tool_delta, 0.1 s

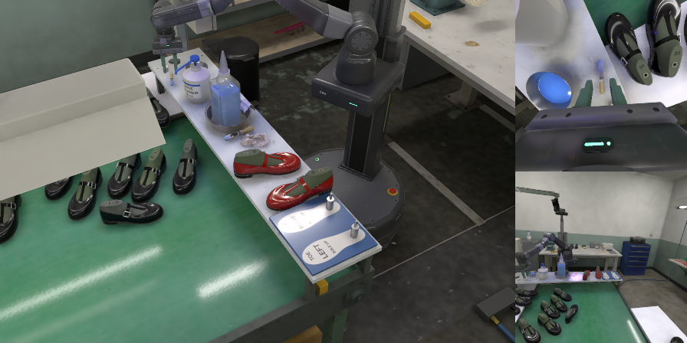R -350 1191 1833, 2 99 -14, -99 0 -12, 31. Base. Camera 1243, -1 69 72, 100 1 0

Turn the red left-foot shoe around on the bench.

R500500488 B500500500
